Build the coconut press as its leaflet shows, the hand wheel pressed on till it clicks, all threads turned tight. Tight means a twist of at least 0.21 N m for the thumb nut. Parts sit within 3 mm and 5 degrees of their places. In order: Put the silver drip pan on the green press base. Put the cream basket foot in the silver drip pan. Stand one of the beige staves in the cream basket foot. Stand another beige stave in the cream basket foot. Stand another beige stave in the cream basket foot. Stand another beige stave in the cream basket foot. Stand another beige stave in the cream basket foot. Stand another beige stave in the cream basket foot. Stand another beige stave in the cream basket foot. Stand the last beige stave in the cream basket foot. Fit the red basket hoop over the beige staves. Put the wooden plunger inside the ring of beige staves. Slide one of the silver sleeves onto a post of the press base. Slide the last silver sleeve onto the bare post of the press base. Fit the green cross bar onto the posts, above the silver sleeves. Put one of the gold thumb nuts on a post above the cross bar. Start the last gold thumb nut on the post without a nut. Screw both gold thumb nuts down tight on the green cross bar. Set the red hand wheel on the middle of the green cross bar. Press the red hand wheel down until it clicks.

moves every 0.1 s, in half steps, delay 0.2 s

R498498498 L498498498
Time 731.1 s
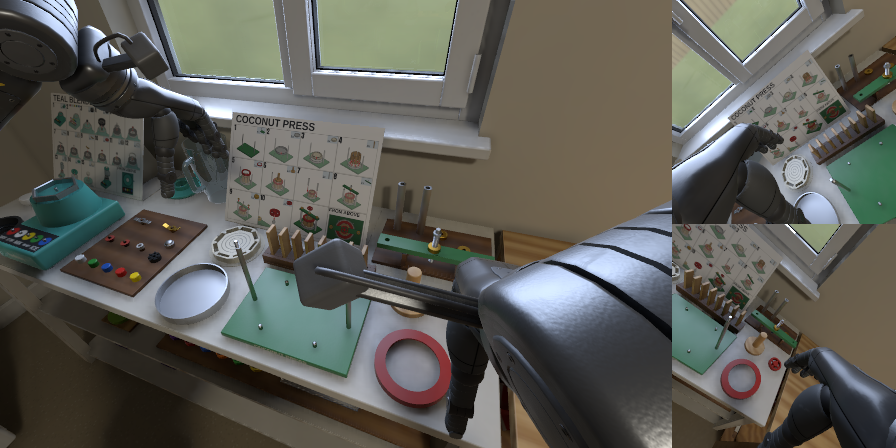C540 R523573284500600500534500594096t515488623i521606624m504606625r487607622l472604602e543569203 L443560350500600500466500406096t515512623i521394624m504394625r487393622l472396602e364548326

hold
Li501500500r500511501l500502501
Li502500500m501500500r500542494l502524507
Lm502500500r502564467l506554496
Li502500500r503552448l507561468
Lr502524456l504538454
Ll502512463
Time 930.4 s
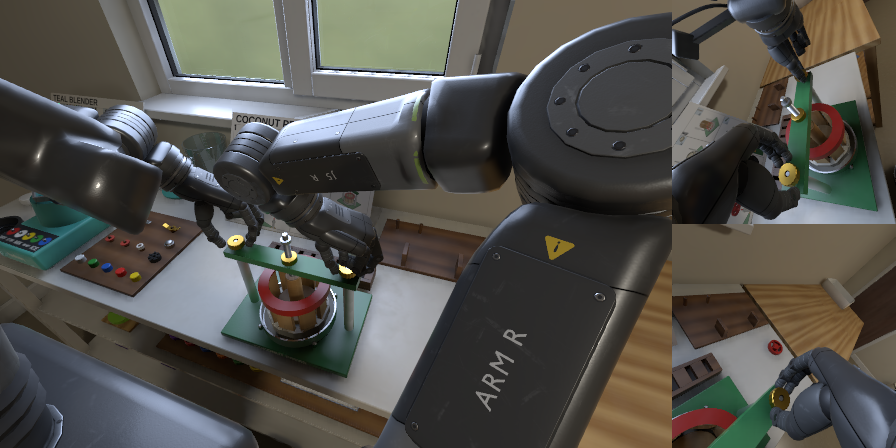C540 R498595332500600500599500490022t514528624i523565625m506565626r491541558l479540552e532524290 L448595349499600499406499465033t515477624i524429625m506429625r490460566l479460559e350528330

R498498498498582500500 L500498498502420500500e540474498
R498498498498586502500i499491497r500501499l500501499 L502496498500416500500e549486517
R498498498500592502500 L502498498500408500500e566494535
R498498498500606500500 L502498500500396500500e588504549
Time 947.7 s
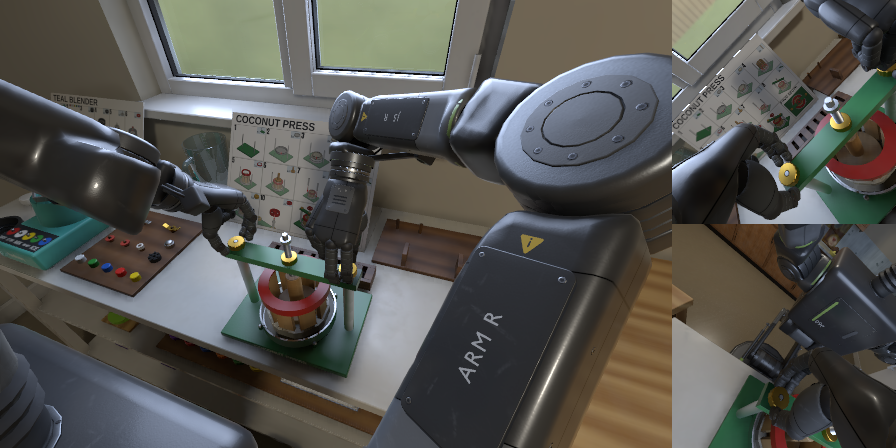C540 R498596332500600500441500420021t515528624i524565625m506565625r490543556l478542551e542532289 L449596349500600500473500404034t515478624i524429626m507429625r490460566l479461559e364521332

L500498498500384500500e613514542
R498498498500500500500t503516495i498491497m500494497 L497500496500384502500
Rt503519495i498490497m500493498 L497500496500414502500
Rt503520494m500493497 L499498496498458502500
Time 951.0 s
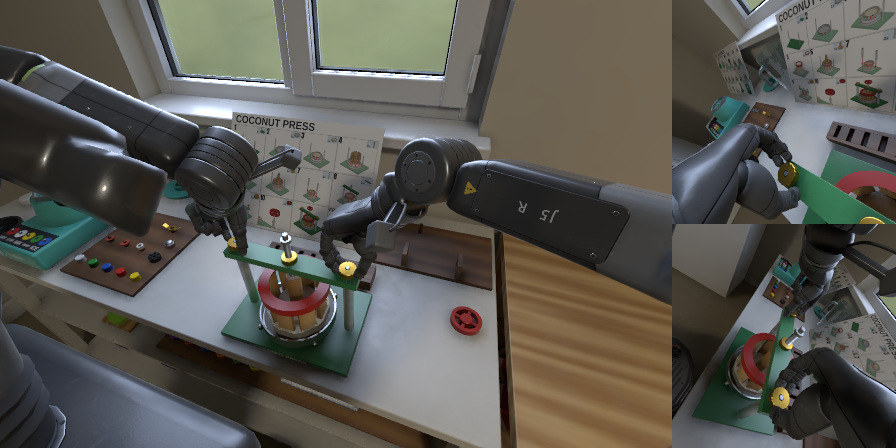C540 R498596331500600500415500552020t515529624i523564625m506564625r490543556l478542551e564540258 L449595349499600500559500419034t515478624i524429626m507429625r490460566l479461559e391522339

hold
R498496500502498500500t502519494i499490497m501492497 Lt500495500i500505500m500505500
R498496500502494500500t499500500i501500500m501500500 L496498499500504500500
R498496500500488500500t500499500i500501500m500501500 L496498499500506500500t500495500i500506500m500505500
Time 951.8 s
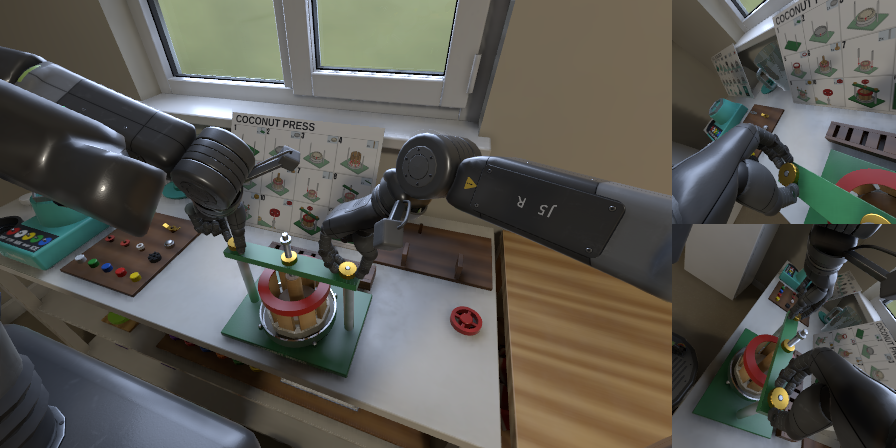C540 R498595332500600500408500540026t516525625i523567626m505566625r490543556l478542551e565543263 L449595349500600500555500417025t515473625i524434626m506432626r490460566l479461559e389523339

R496498499500390500500t499496499m501504500 L498500500500564500500t501487496l501500497e447512508
R496498499498390500500t499498500i500502500r500498507l501498506 L498498498500586500500t500487496i499508498r500500497l501499497
R496498499498390498500r500500504l501499503 L498498498500602498500r500500497l501499497
R498500498500390498500r500500504 L498498498500610498500e385566515
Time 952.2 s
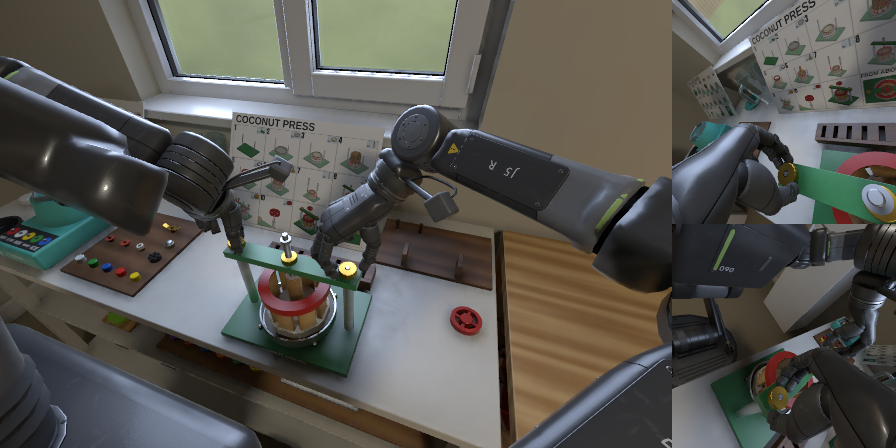C540 R498595332500600501410500457035t515522624i523572625m506571625r490541560l478540554e559548281 L449596349499600500513500401022t515472624i524435625m506434625r490460563l479461556e378526341

R498500498500390498500r500500502l500500502e440504574 L498498498500610500500r500500497l500500498
R500500498500394498500r500500502e440492560 L500498498500606500500t501484496m500507498r500499497l500500498
R500498498500400498500r500500502e435462540 L500498498500602500500t502481495i499509498m500508498
R499498496500432498500l500500502e452460519 L500498498500598498500t502480494m500508497r500499498l500499498
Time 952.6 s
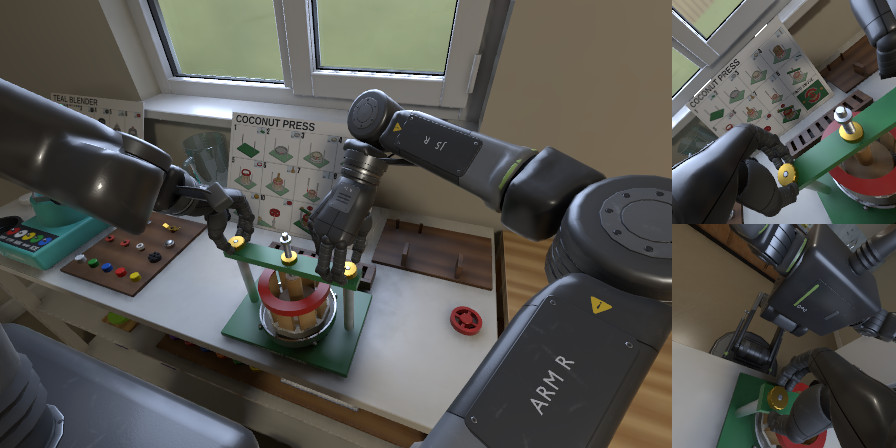C540 R498596332499600500459500409034t515522625i523572625m506571625r490541564l478540557e548549296 L449596349499600500446499416022t515472624i524436625m506434625r490460560l479460554e356540343

Rr500499501 L500498498498594498500t501480494r500499498
Rr500499501 L502498500498594500500i498510497m499509497e488580526
R504498499500500500500 L502498500498598500500e510598541
L502498500498602500500r500499499l500499499
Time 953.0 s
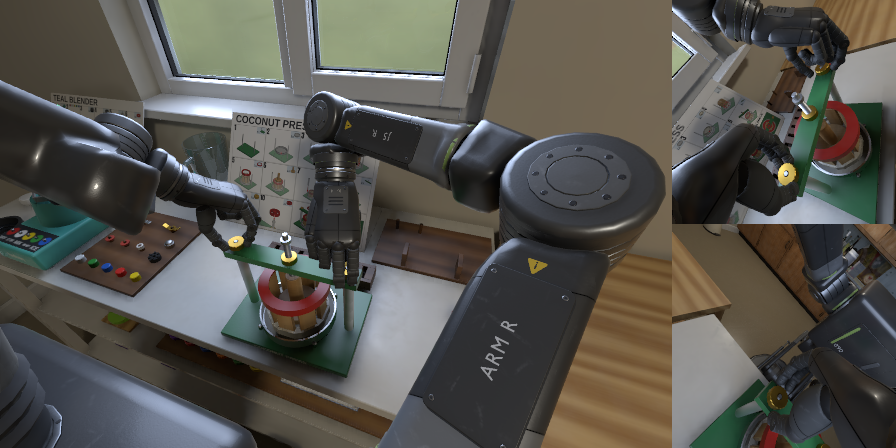C540 R497595332500600500497500400034t515522625i523572625m506571625r490541566l478540559e542544298 L448596349499600500404500470022t516472624i524435626m507434625r490459557l478459552e347554346

L502498498498608500500
L502498498498610500500
L502498498498612500500
L502498498498600500500e584516534
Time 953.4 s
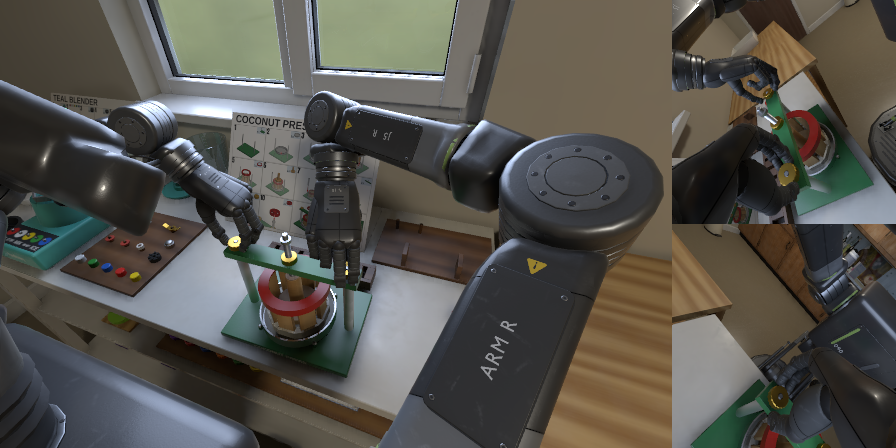C540 R498595332500600500497500400034t515522625i523572625m506571625r490540566l478540559e542544298 L448596349500600501414499552022t516472624i524435626m506434625r490458556l478458551e356567354

L502498498498558500500
R499498496 L501498496498522502500
Lt498481494r499499500
hold
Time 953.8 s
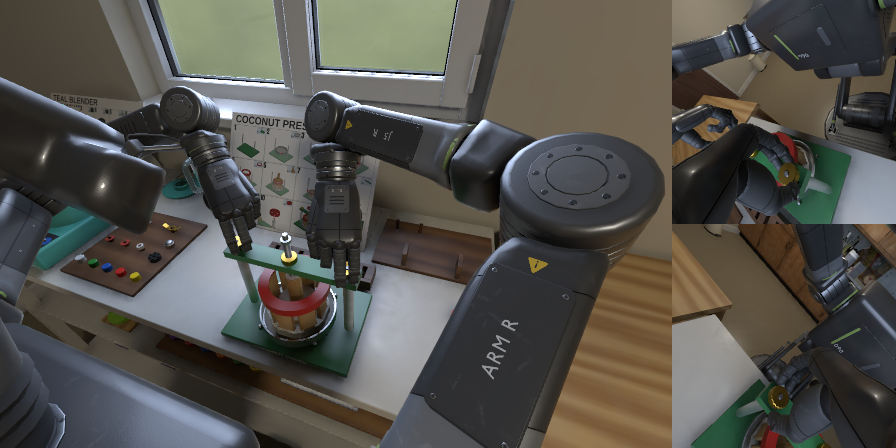C540 R498595332500600500497500400034t515522625i523572625m506571625r490540566l478540559e542544298 L448596349501600500446500584022t517472624i524435626m506435625r490458556l478458551e366570358

hold
hold
R503498495
hold
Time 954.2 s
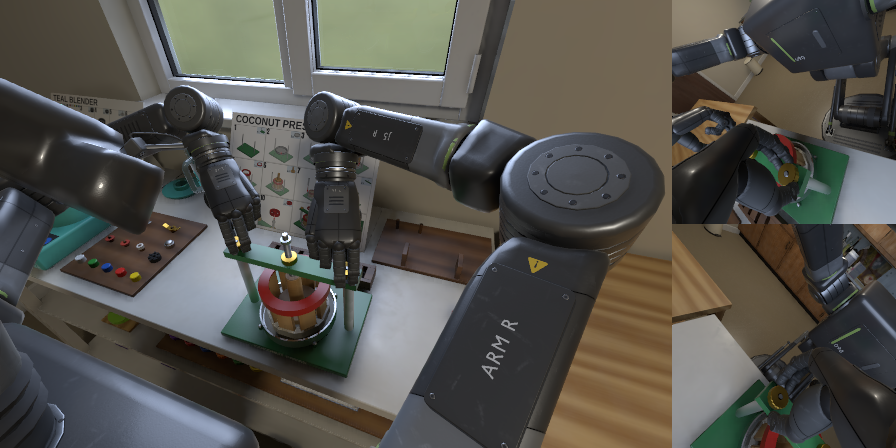C540 R498595332500600500497500400034t515522625i523572625m506571625r490540566l478540559e542544298 L448596349500600500447500585022t516472624i524435625m506435625r489457556l478458551e367569358

hold
hold
L502498498500522500500t499477492i498512496m500510496
L502498498500542500500t500467486i497517494m500515494
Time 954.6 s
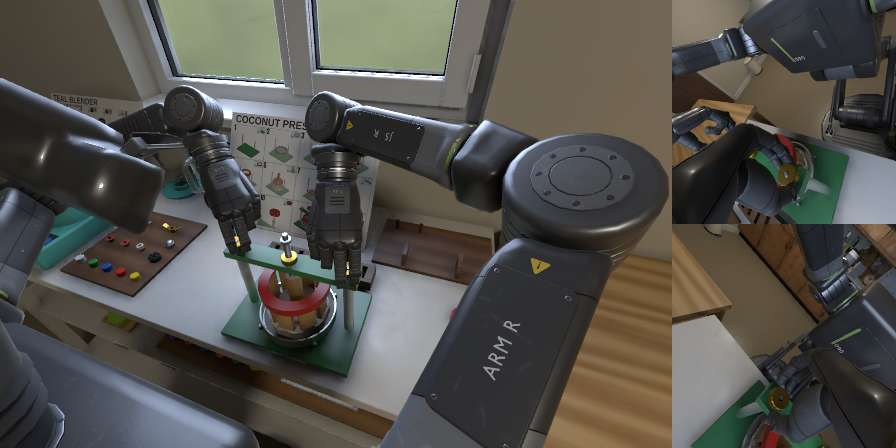C540 R498595332500600500497500400034t515522625i523572625m506571625r490540566l478540559e543544298 L448596349500600500447500585022t516472624i524435625m506435625r489457556l478458551e367569358

L504498497500552500500t501466485i497518493
L504498497500554500500t501465485i498519493m500517493e552498510
L504498497500554500500i498519493
L501496496500554500500
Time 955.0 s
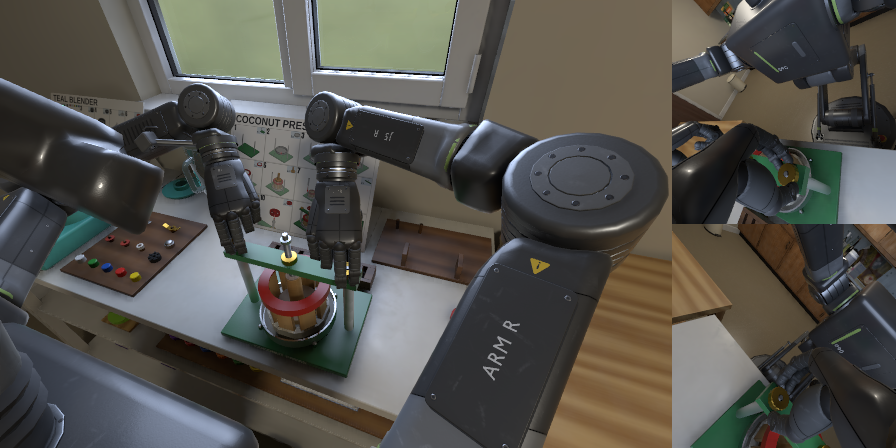C540 R498595332500600500497500400034t515522625i523572625m506571625r490540566l478540559e543544298 L448596349500600500473500596021t516471624i523436625m506435625r489457556l478458551e376570360

L501498496500554500500e549494505
L501498496500556500500e542474500
L501498496502556502500e540462496
L502498498500552502500t498464484m499515493e535452493
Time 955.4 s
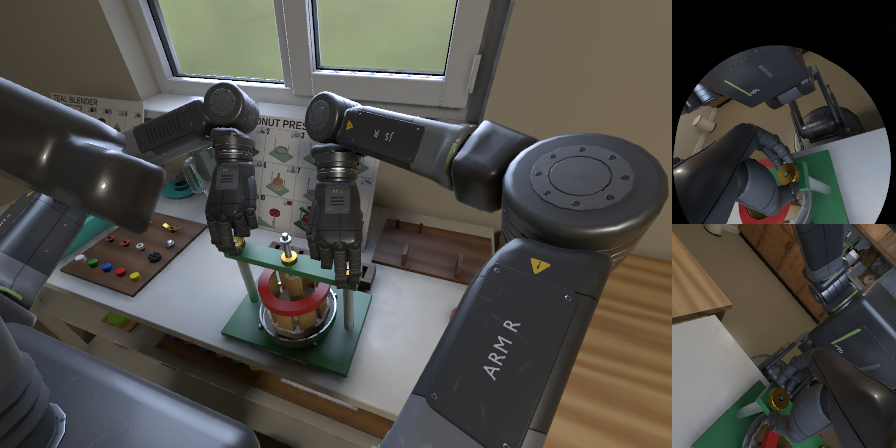C540 R498595332500600500497500400034t515522625i523572625m506571625r490540566l478540559e543544298 L448596349500600499511501599021t517471624i524436625m506435625r489457556l478458551e385568361

R502500498 L502498498500540500500e527454492
L501496496500528500500e517462491
L501496496500520500500t495466484e513470492
L501496496500520500500e513472492
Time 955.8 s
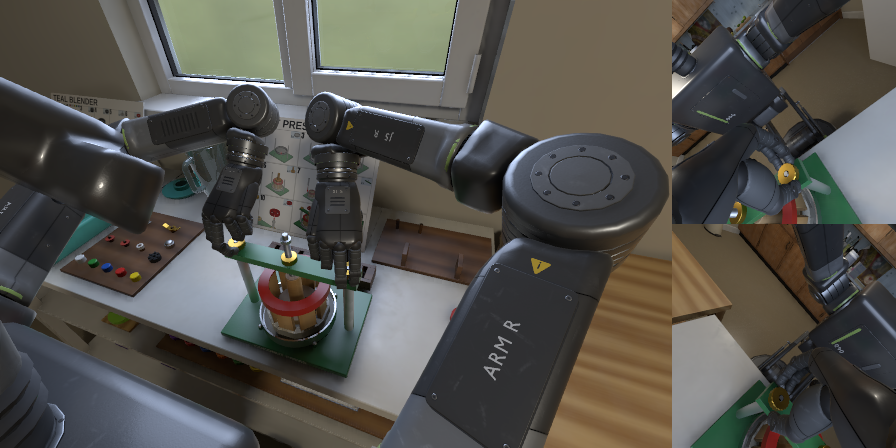C540 R498596332500600500497500400034t515522625i523572625m506571625r490540566l478540559e543544298 L448596349500600500544500590019t520471624i524437625m505436625r489457556l478458551e389559360

L501498496500520500500t494466484m501515493e513474492
L501496496500520500500e513476492
L501496496500518500500t493466485e513472490
L501498496500518500500e511474490
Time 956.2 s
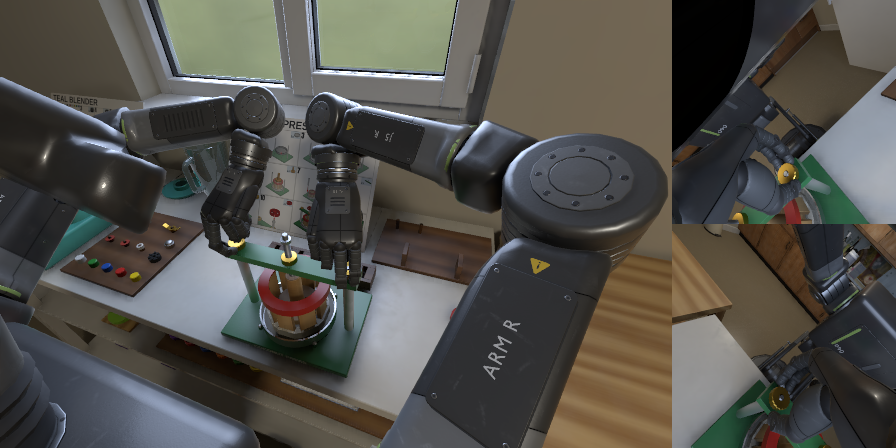C540 R498596332500600500497500400034t515522625i523572625m506571625r490540566l478540559e543544298 L448596349499600500554500584019t520470624i524437625m506435625r489457556l478458551e391553358

L500498498500500500500e502500500
Lt491466485m500516494e499512504
hold
hold
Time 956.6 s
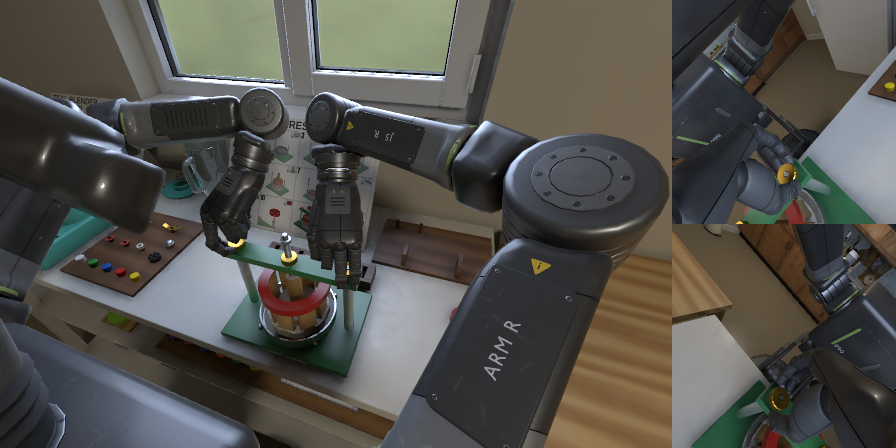C540 R498596331500600500497500400034t515522625i523572625m506571625r490540566l478540559e543544298 L448596349499600500557501582019t519470624i524437625m506435625r489457556l478458551e392552357

L501498496
Rt500501500
Rt500506500i501495500m501496500
R499496496500502500500
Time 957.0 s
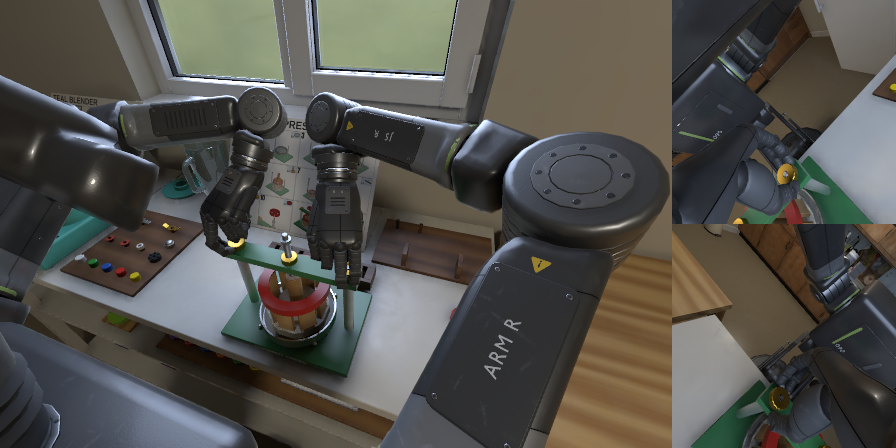C540 R498596332500600500497500400034t515522625i523572625m506571625r490540566l478540559e542544298 L448596349499600500557501582020t518471624i524437625m507434626r489457556l478458551e392552357

R499496496500504500500t500505500i500495500m500496500e493488497
R500498498502506500500t500501500i500495500m500495500e491482495 Lt492466484i497516494m499517493
R500498498500510500500i500495500e495490497
R500498498500518500500t500503499i500499500m500500499e503498495
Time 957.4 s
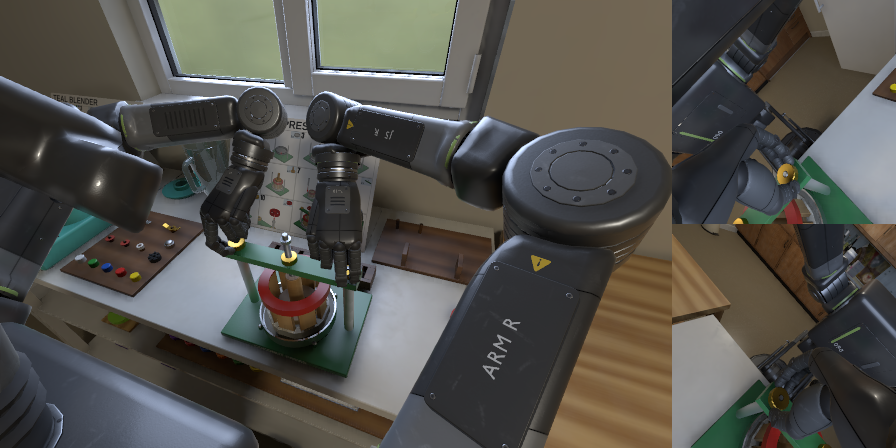C540 R498595332500600500493500400025t515526625i524566626m506566625r490540566l478540559e542542297 L448596349499600500557501582020t517471624i524437625m507434626r489457556l478458551e392552357

R502498498500536500500t501511497i499496498m500497498r500500499l501500499
R502498498502554500500t502518495i498493497m499494497r500500497l501500497
R499498496500552500500t503515496
R499496496500534500500r500500497 Lt491466484
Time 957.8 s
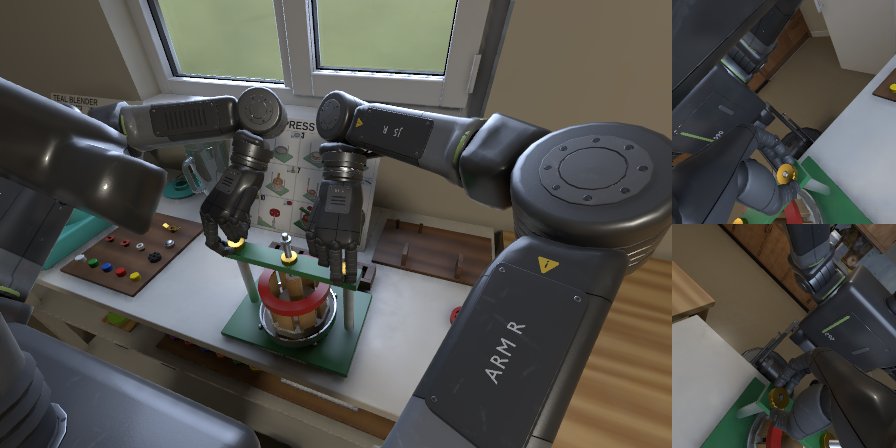C540 R498596332500600500465500406022t513528624i524565625m506566625r490540564l479540557e544541294 L448596350499600500557501582020t517471624i524437625m507434626r489457556l478458551e392552358

R500496498500516502500t504516496i499492498r500500497l500500498
Rt505518495i499491498m500493498l501500498
R500496498500502500500t505520494i498490497m500492497r500500497l501501498
Rr500500497l500501498 Lt502467486
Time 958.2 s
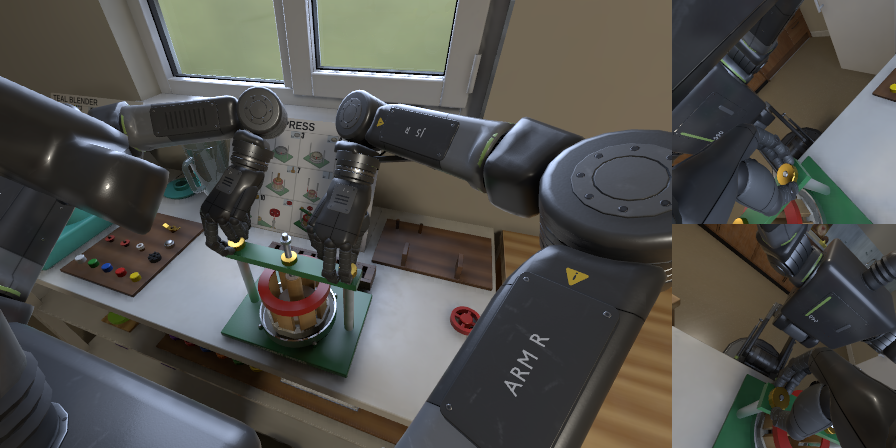C540 R498596332500600500455500411022t513528624i524565625m506566625r490540561l479540555e547541292 L448596349499600500557501582020t508470623i525437625m507434626r489457556l478458551e392552357

Rl500500498 Lt511473490i496518493m498517492
R498498498500514500500t507530488i498485495m500487494r500501498l500500498 Lt517487496i496518493m498517492
R500498498500534500500t507535485i497483494m500485493r500501498l500501498 Lt513494500i497517494
R500496498500548502500t507536485i497482494m499484494e520490471 Lt513494499m498517492
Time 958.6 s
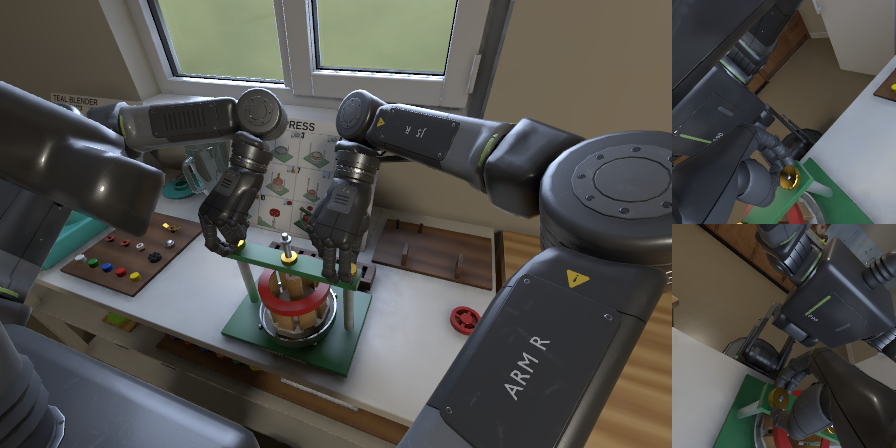C540 R498596331500600500452500412021t514528624i524565625m506565624r490540558l479540553e547541291 L448596348499600499558501582000t504443612i524440624m507439624r489457556l478458551e392552357

R499496496500554502500r499501499 Lt513493498i496519493m498518492
R500496498500554500500t509536484m499484493r499501499 Lt513492497i495520493m498519491
R498498498500554500500 Lt513491497m498519491
R498498500500554500500 Lm497519491
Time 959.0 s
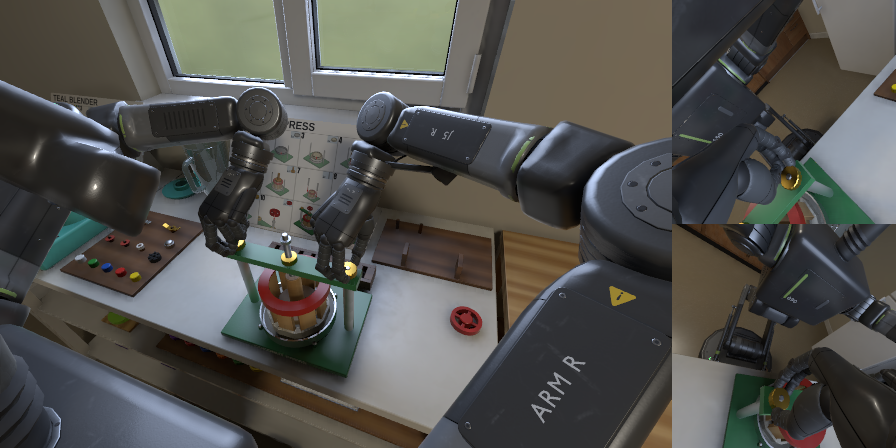C540 R498596331500600500424500435020t511528624i524563625m506565625r490541557l478541551e552540285 L448595348499600499558501581000t505443614i524441626m508439625r489457556l478458551e392552357

R500498498500554502500t511537484r500502499 Lt513490495i495521491m498520490
R498496500500544502500 Lt513489495m502521490
R498496500500532500500 Li496522491
R498496500500522500500t514537484 Lm506519490
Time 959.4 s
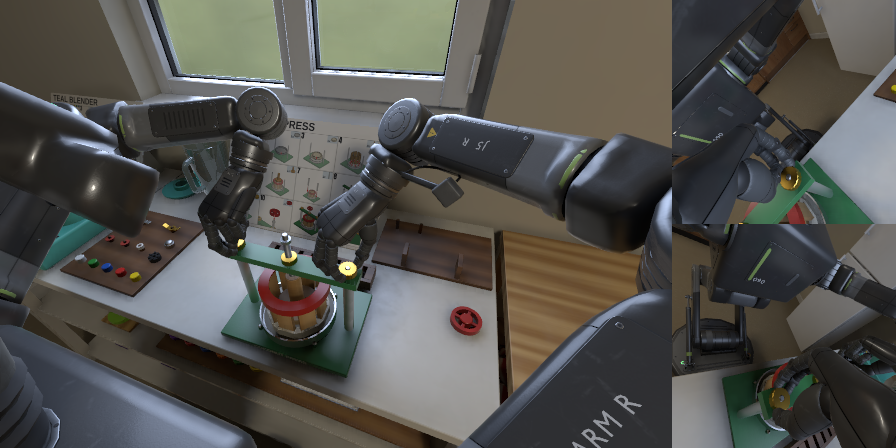C540 R498596331500600500406500467020t510529624i525563625m507565625r490543556l478542551e556539277 L448595348499600499558502581000t504442614i521440626m499440626r489457556l478458551e392552357

R500498498500518500500 Lt513491496
R499498496500518500500 Lt512491496m505520489
R499498496502518500500t515537483i496482493m499486494 Lt511491496i497522491m503521489
R501498496500518500500e510504484 Li497523491m500522488
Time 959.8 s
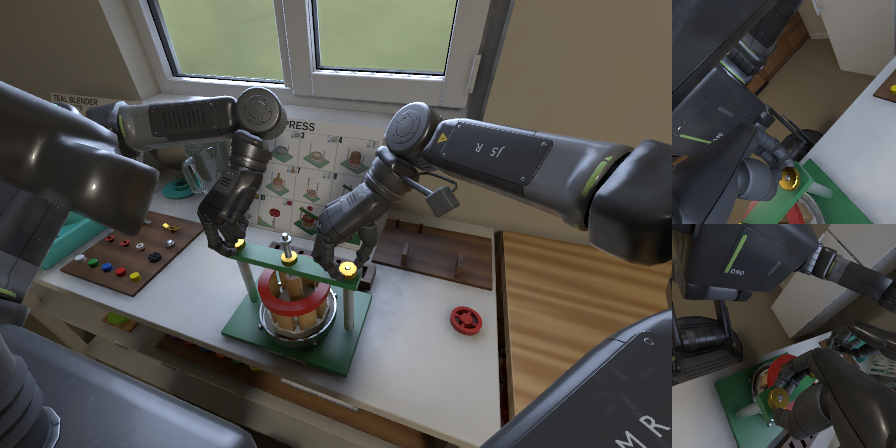C540 R498596332500600500402500481019t509529624i525563625m506563624r490543556l478542551e558538274 L448595348499600499558502581000t509440614i523441626m505439627r489457556l478458551e392552357

R502498498500518500500 Li495521491
R500498498500518500500t518537483e510504484 Lt506491495i495522490m497524487
R499496496500518500500
R501496496500520500500
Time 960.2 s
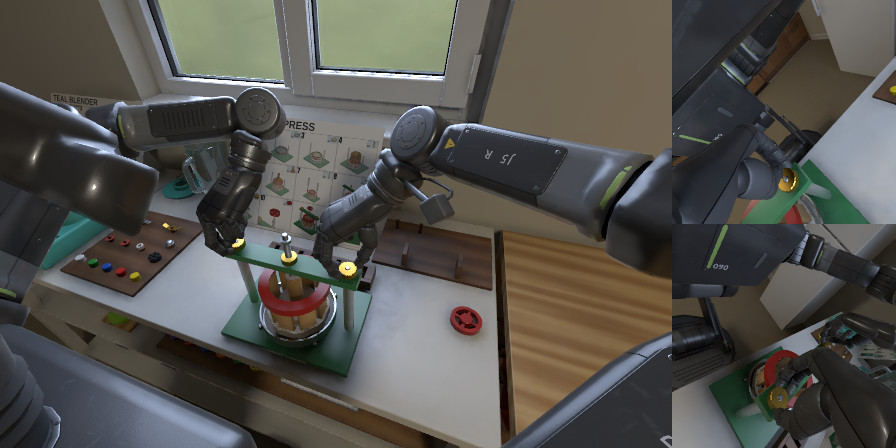C540 R498596332500600500400500493019t508529624i525563625m506563624r490543556l478542551e560539270 L447596349499600499558502581000t510440614i518441626m506438628r489457556l478458551e391552357

R502498498500498500500t520537483i496481493 L502498498500500500500
hold
hold
Rt519537482i496479491
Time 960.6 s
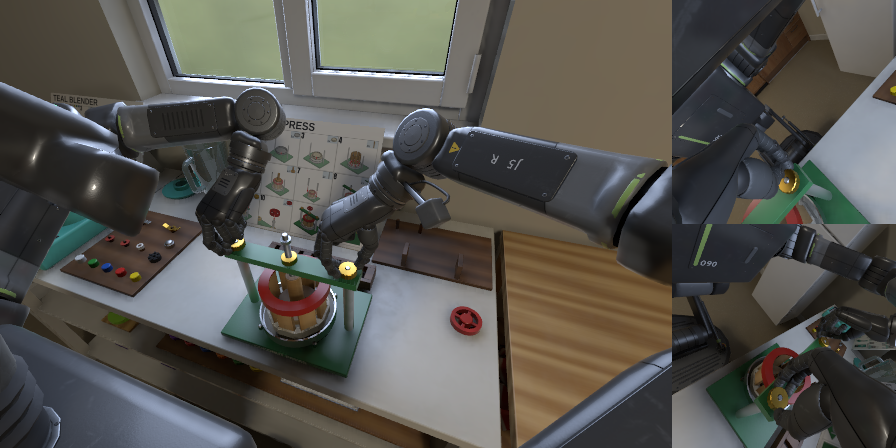C540 R498596332500600500400500495019t511529624i525564626m506563624r490543556l478542551e560539270 L447596348498600498559503581000t511440615i520443626m510439628r489457556l478458551e391552358

hold
Rt515532487i496482493m500489495 Li499521491
R501498496500502500500t508514496i497492498m500495498 L500496498500500500500t506498499i500515494m496518490r500501501l500501501e499488496
R501496496t500499500i499500500m500501500 L493494495498502502500t504519507i501499499m497505495r500500502l501503503e501480494
Rt500499500i500501500 L493478497498502502500t502536509i501485501m497490498r501503506l501502507e502460484
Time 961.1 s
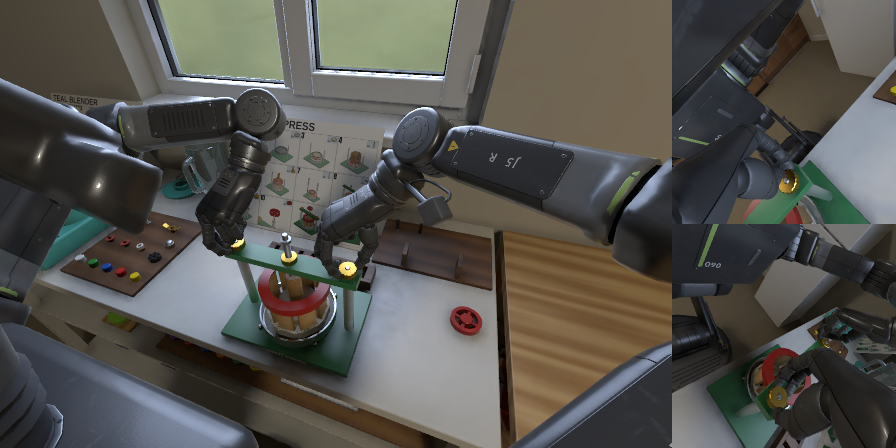C540 R498596332499600500400499495020t510529624i525565626m506563624r490543556l478542551e560539270 L446596348498600498559503581000t512441615i523446625m510439628r490458557l478459551e391551357

R501496496500498500500t501498500i500501500m500501500 L496458499t502538508i502484501m498486498r500502508l501501507e506442475
R501492496500476500500t501498500i500501500m500501500 L484452502500486500500t501531505i501482501e487452478
R500484498500448500500t501495500i500504500m500503500 L467454509500470502500t500513501i500491500m499494500r500500504e461474486
R500478500500448500500t502491500i499509499m500509499r500500503l500499504 L448464518502452500500t501504501l500500501e434488490
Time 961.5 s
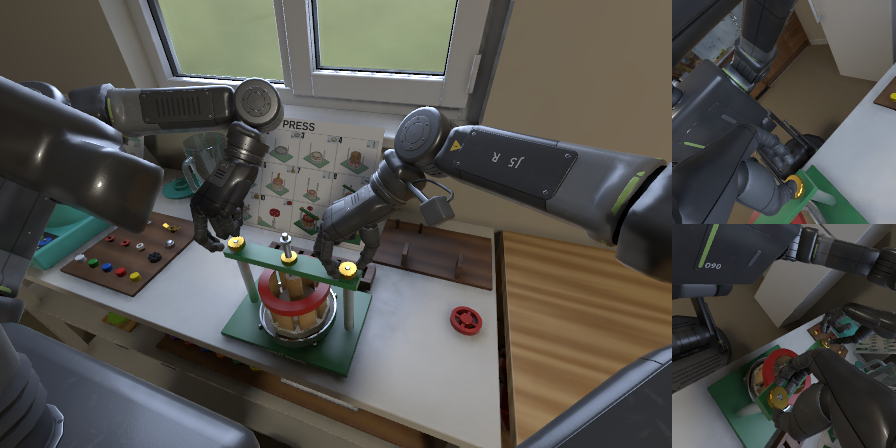C540 R499594331499600500401499484026t511526624i525568626m506568625r490543556l478542551e560539271 L444588348497600497554504584037t514479624i524429626m507426625r490460565l479461558e390542353

R504476497500468500500t503487500i499514499m500517499r500498506l500499503 L439476521502442500500e415494487
R514484488502468500500t503485500i499516499m500519500r500496505l501498506 L434484520502438500500e409500483
R525502480502454498500t502483500i499516500m500518500r500498505l501499504 L434488518502436500500e408508481
R537516478500438498500t502487500r500501503l501499504 L436492520502436500500e410512477
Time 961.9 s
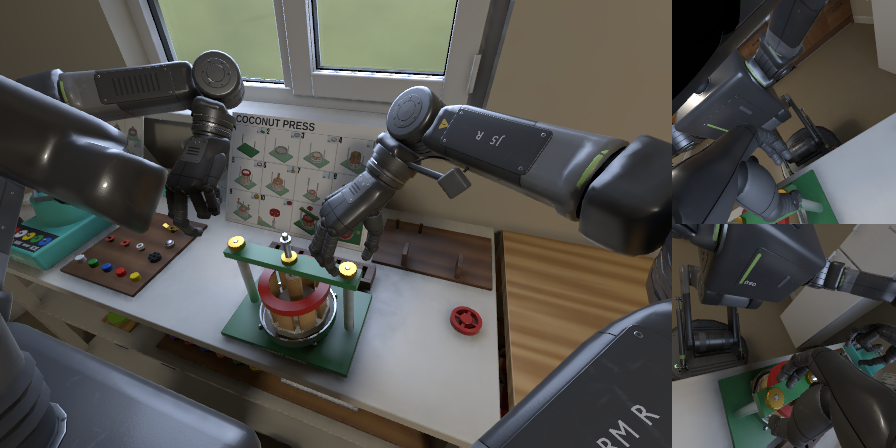C540 R500591331499600500409499460053t513514624i524581625m506583625r490541561l478540555e557540277 L434584352498600497521503598040t515481624i524426626m506426625r490460566l478461559e373540350

R543524477498430498500m500504500r500501503l500500502 L435494522502436502500e411514471
R545528475500426500500i500502500r500500502 L435494522502436502500e414516466
R544528473500426500500l500500501 L436494520502436500500e416526466
R546528471500424498500r500499501 L436494518502436500500e416540466
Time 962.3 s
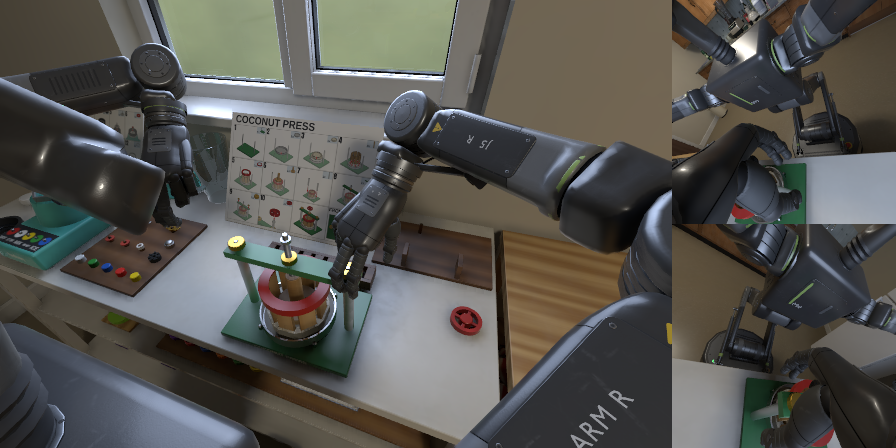C540 R510597326499600500443500418076t515501624i524592625m506592625r490541565l479539559e557544281 L418582358498600498469501595040t515481625i524426626m506426625r490460566l478461559e354543344

R546530473500424498500 L436494520502436502500
R545530477500426498500e497498505 L438496519502438502500e430546462
R546532481500426498500e490478498 L438498519502436502500
R546530485500424498500e487470494 L436504520502438502500
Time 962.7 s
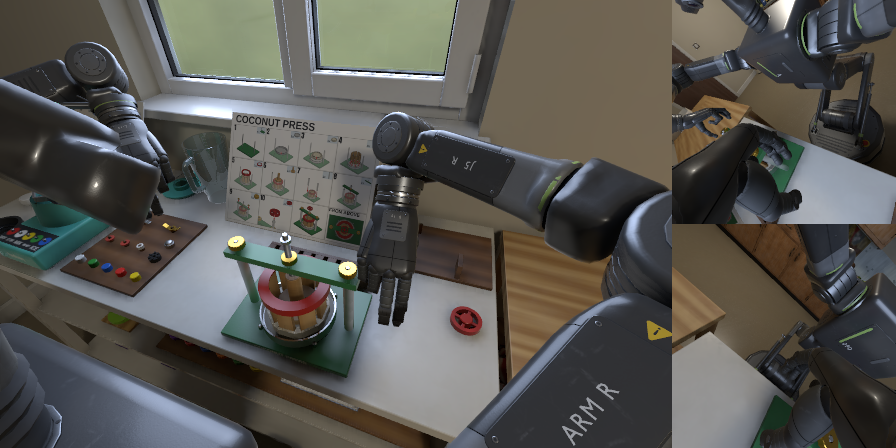C540 R518602321499600500488500401076t515501624i524592625m506592625r490540566l479539560e557546283 L407582362499600499433500574040t515481625i524426626m506426625r490460566l478461559e337551336

R545530489500424500500e491476493 L440510519502440502500e447552459
R546528495500424500500e501492492 L456518515502454500500
R547530501502426500500e500488488 L473526506500472500500
R548532507502426498500e504492485 L488518502500486502500
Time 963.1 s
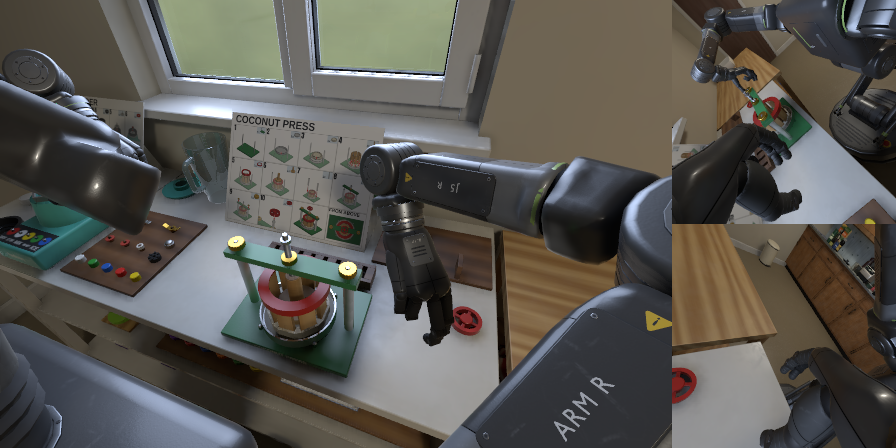C540 R529609319499600499548500412076t515501624i524592625m506592625r490540566l479539560e556542281 L394585366499600499408500539040t515481625i524426626m506426625r490460566l478461559e325562327

R546530513502424498500e511500482
R543528518502426500500 L502498498
R544528522502424500500
R544530524502426500500
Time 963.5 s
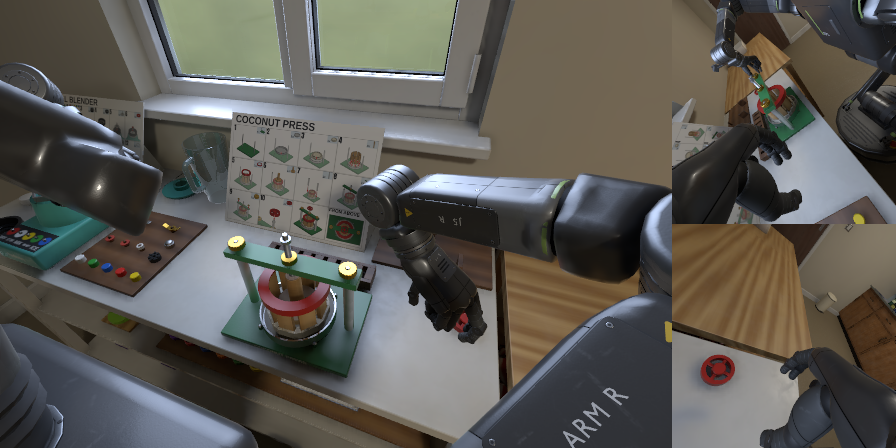C540 R537615322499600500583500444076t515501624i524592625m506592625r490540566l479539560e559542277 L393587366498600499406499535040t515481625i524426626m506426625r490460566l478461559e323564325

R545530528502426500500
R545530528502426500500
R542532526502426500500e537544450
R540534526502426500500e546568441
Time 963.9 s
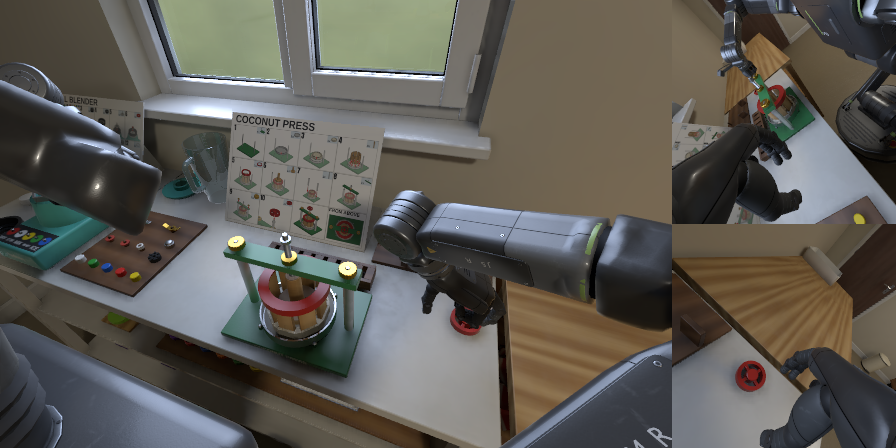C540 R546622328500600499600500495076t515501624i524592625m506592625r490540566l479539560e565548269 L393587366498600499406499535040t515481625i524426626m506426625r490460566l478461559e323564325

R540534526502428500500e541574439
R535532519502444500500e528552447
R524530513502462500500 L500498498
R511520506502480500500
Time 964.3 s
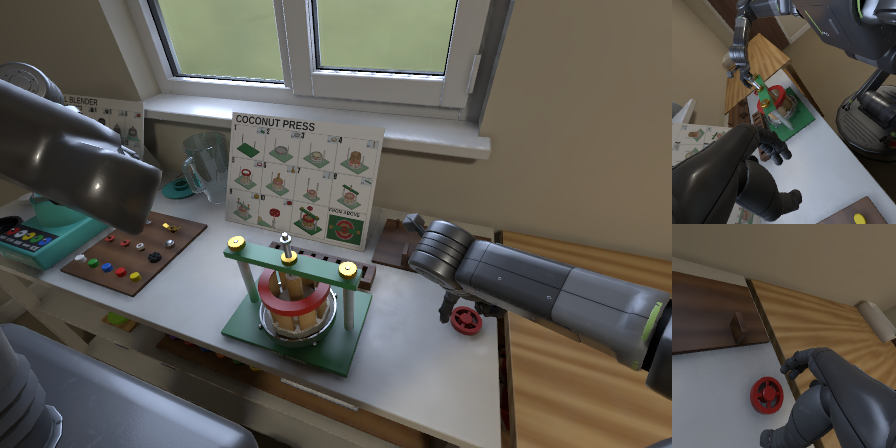C540 R555630334500600499589500545076t515501624i524592625m506592625r490540566l479539560e573560258 L393587366498600499406499535040t515481625i524426626m506426625r490460566l478461559e323564325

R502508502
hold
R500498498502500502500
hold
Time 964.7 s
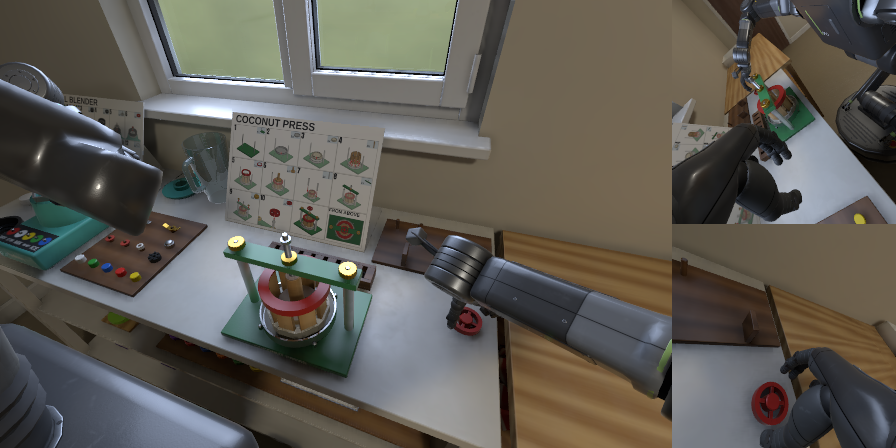C540 R556632334500600499586500550076t515501624i524592625m506592625r490540566l479539560e573562256 L393587366498600499406499535040t515481625i524426626m506426625r490460566l478461559e323564326

hold
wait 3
R498498500
hold
hold
